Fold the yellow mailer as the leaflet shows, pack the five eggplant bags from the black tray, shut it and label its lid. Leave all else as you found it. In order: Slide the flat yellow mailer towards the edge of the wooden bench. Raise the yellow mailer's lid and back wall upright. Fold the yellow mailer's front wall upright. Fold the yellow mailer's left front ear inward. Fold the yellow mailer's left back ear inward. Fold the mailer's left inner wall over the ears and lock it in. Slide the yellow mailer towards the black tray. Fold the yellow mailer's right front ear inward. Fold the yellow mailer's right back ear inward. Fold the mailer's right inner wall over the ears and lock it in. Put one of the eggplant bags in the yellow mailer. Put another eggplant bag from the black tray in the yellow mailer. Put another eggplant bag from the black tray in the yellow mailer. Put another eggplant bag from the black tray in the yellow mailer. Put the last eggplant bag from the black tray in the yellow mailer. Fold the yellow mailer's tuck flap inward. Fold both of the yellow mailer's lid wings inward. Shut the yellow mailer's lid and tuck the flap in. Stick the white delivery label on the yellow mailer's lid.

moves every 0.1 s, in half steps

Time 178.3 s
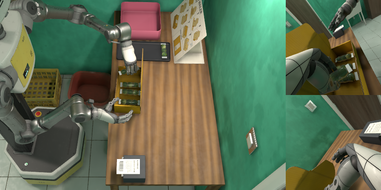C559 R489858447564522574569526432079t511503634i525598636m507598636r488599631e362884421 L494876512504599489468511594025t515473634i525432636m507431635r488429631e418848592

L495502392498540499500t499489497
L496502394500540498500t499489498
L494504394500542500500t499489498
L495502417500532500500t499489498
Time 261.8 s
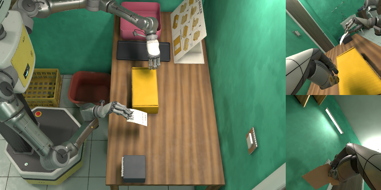C559 R496865439593518468520402503000t517543634i524555636m506555635r489551630e411857377 L526867516505597474481526595006t517460634i525438635m506438636r489437632e443816590

R523496608497496503500t499511496e541516587
R525494607497496503500t499510496e540514591
R525494607497498503500t499510496e536510594
R525496607495498503500t499511496e535506596
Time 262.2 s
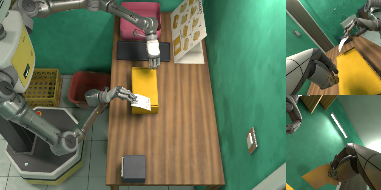C559 R502864464593519468522403507000t517543634i524555635m506555635r489551630e419860396 L526867516505597474481526595006t517460634i525438635m506438636r489437632e443816590

R523496608t499511496i499494498r500501500e531502599
R523496608497496503500t498511496e528496600
R523494608497496503500t498511497
R522494602495496503500t498511497
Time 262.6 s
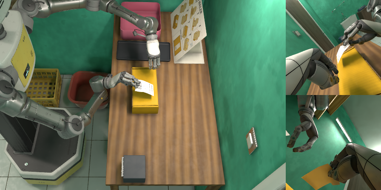C559 R507864487593519469523403510000t517543634i525555636m506555635r489552630e424860417 L526867516505597474481526595006t517460634i525438635m506438636r489437632e443816590

R513496567t498511496
R504498526t498511496
Rt498511496
Rt498511496
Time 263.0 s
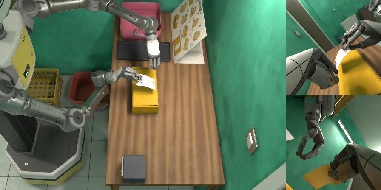C559 R508863493593519470524403511000t517543634i525555636m506555635r489552630e425859425 L526867516505596474481526595006t517460634i525438635m506438636r489437632e443816590

Rt498511496
Rt498511496
Rt498511496
R497498497t498511496
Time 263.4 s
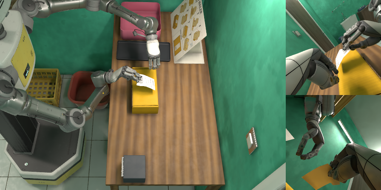C559 R508864493593519470524404511000t517543634i525555636m506555635r489552630e425859425 L526867516505596474481526595006t517460634i525438635m506438636r489437632e443816590

Rt498511496
Rt498511496
Rt498511496
Rt497510496
R500508498t497510497 L498502490
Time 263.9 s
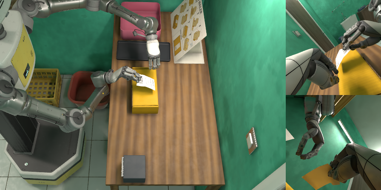C559 R508864493593519470524404511000t517543634i525555636m506555635r489552630e425859425 L526867516505597474481526595006t517460634i525438635m506438636r489437632e443816590

R502526500502498500500t497511497 L501510471
R500542500t497511496 L503518454
R492550500t497511496 L503520448
R485550498t497511496 L501520448
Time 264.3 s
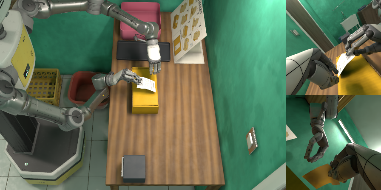C559 R508871493594519471523403511000t517543634i525555636m506555635r489552630e422860428 L527870509505597474481526595006t517460634i525438635m506438636r489437632e445818585

R481550499t497511496 L502518450
R484538500t497511496 L500520442
R489520499t497511496 L493524423
Rt497511496 L488528420
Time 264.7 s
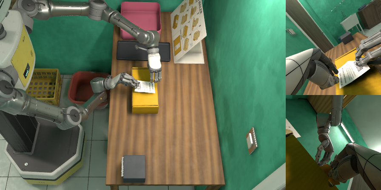C559 R505879493594519471523403511000t517543634i525555636m506555635r489552630e419863430 L528875496505597474481526595006t517460634i525438635m506438636r489437632e448821577

Rt497511496 L489530441e511514460
R500498498t497511496 L494532468
Rt497510496 L495534489500498500500
Rt497510496 L495528497
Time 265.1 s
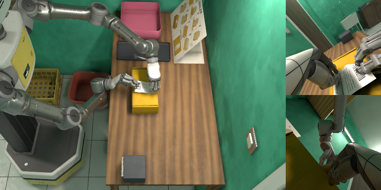C559 R505880493594519471524403511000t517543634i525555636m506555635r489552630e419863431 L527882488505597474481526595004t517459634i525438636m506438636r489437632e449824571

Rt497511496 L496518499t500502501
Rt497511497
Rt497511497 Lt499506502
Rt497511497 Lt499507502
